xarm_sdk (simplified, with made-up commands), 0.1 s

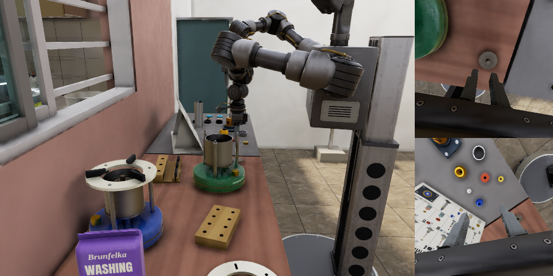R 500 -329 312, 0 0 -100, -96 27 0, 56. L 423 -45 122, -1 1 -100, 14 -99 -1, 22. Base. Camera 219 1224 542, 25 -92 -31, -97 -26 0
right.set_servo_cartesian([500.2, -329.3, 311.9, 179.9, 0.0, -105.8])
right.set_gripper_position(434)
left.set_servo_cartesian([423.3, -45.4, 122.1, -179.6, 0.3, 8.2])
left.set_gripper_position(166)
base.move(0.0, 0.0, 0.0)

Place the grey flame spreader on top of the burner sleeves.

right.set_servo_cartesian([500.1, -328.6, 312.1, 179.9, 0.0, -105.8])
left.set_servo_cartesian([420.5, -55.9, 80.7, -179.8, 0.2, 8.2])
